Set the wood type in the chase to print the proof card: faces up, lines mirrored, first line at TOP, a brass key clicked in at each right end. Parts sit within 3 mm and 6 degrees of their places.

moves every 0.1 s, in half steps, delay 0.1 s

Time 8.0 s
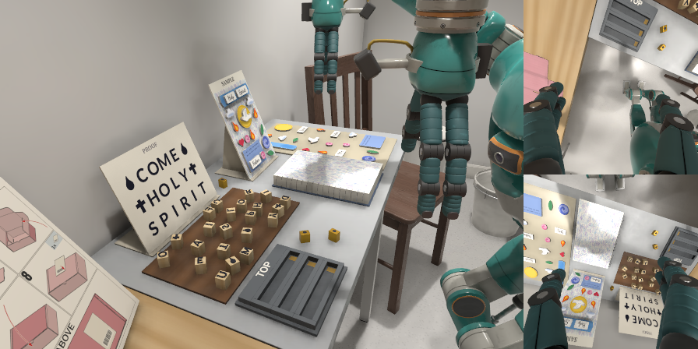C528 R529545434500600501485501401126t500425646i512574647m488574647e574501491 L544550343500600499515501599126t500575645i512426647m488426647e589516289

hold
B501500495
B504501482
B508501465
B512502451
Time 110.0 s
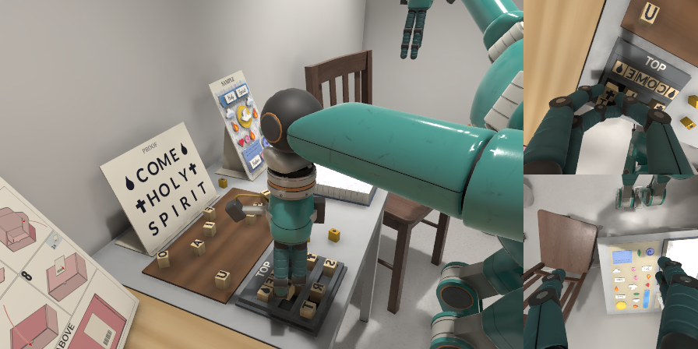C528 R596545499500600500452500412126t500425646i512574647m488574647e648509547 L507595348498600497511503599000t500513646i512484648m488509631e562536299

L500514500498494502500
L500528500496488504500
L500532502
L500526502500496502500
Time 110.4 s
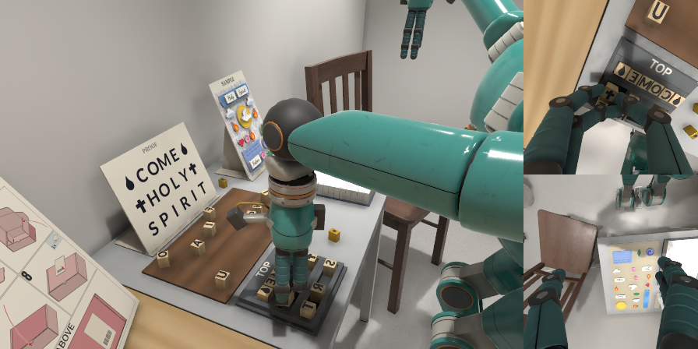C528 R596545499500600500452500412126t500425646i512574647m488574647e648509547 L507600348497600495505505600000t500513646i512484648m488509631e562535299

L500516500
L500506500500500500500
L500500500
hold
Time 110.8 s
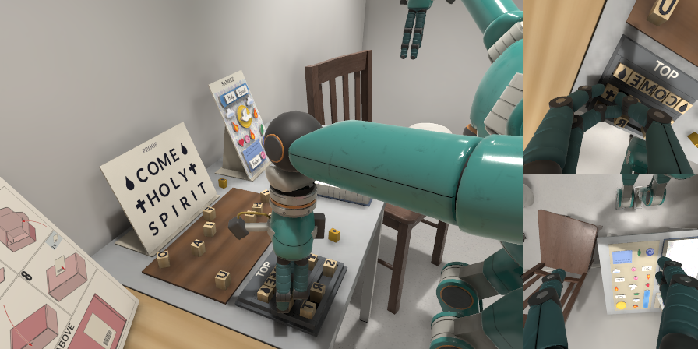C528 R596545499500600500452500412126t500425646i512574647m488574647e648509547 L507602348497600495505505600000t500513646i512484648m488509631e562535299

Lt500499500i500496500
Li500497500
Lt500498499i500497499
Lt500498499i500497500
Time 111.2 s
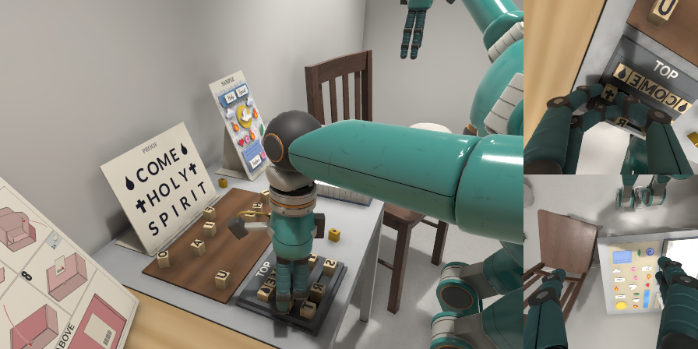C528 R596545499500600500452500412126t500425646i512574647m488574647e648509547 L507602348497600495505505600002t500514646i512481647m488509631e562535299

hold
hold
Li500498500
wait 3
L500480500
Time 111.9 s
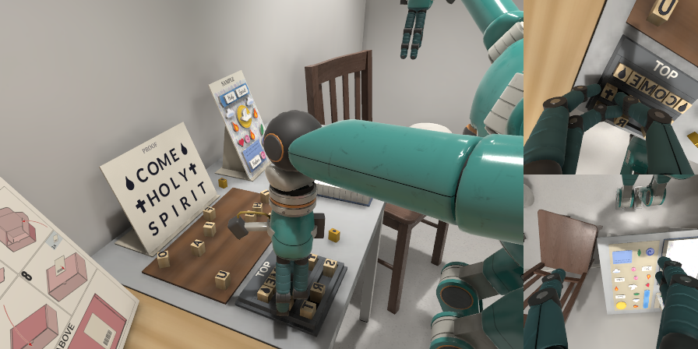C528 R596545499500600500452500412126t500425646i512574647m488574647e648509547 L507602348497600495505505600003t500514646i512478647m488509631e562535299

L496462502500502500500i500499499e500508498
L479470510500510500500
L457488522502520498500
L432496535502534498500
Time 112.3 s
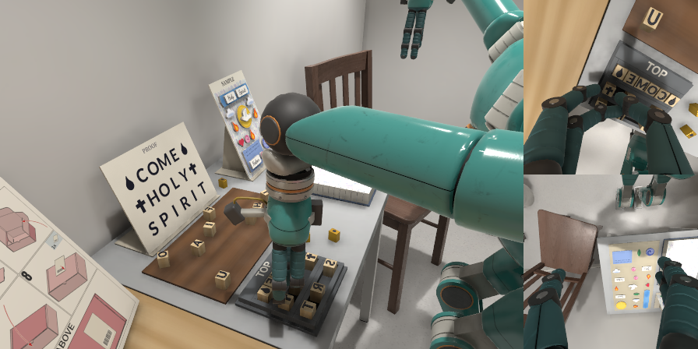C528 R596545499500600500452500412126t500425646i512574647m488574647e648509547 L505596349496600495508505600004t500514646i512477647m488509631e560535300

L411496543502544498500
L404498548502548498500
L404500548502548498500
L404502548502548498500
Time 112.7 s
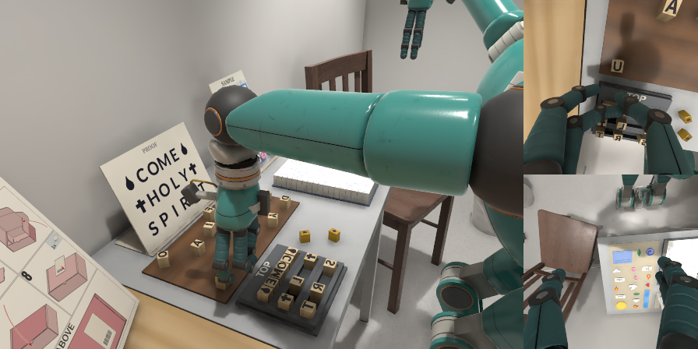C528 R596545499500600500452500412126t500425646i512574647m488574647e648509547 L485596359498600498542503591004t500514646i512477646m488509631e540526315

L404502548502548498500
L404504548502548498500e434490593
L406508546502546500500e437500598
L428506536502536500500e455510578
